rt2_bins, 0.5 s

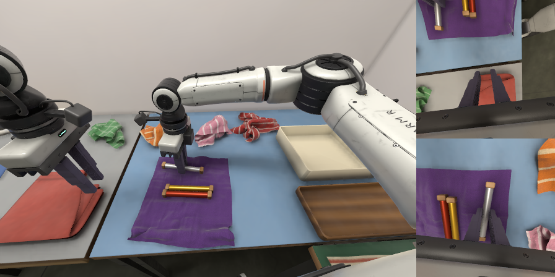R 476 -21 16, 0 0 -100, 91 -42 0, 18. L 414 194 108, 0 0 -100, -98 20 0, 24. Base. Head -15 42. Camera 151 -22 427, 72 -19 -67, -26 -97 0

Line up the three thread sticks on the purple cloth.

0 126 127 141 128 128 129 229 128 128 128 128 128 128 207 128 128 128 128 128
